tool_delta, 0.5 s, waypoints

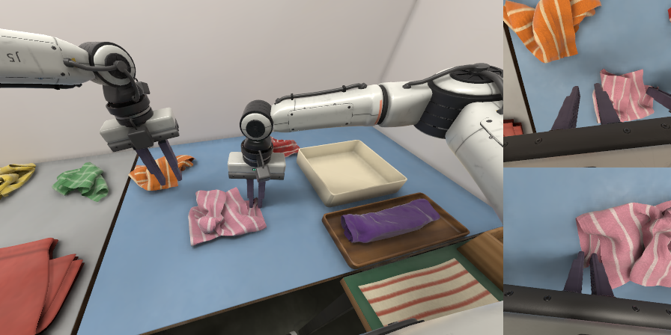R 12 425 322, 0 100 0, -100 0 4, 13. L -209 329 330, 9 100 2, 94 -9 32, 30. Base. Head -15 42. Camera 438, 0 67 74, 100 0 0

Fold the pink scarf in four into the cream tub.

R500500503500501500489 L500500500500500502500 B500500500 E500500
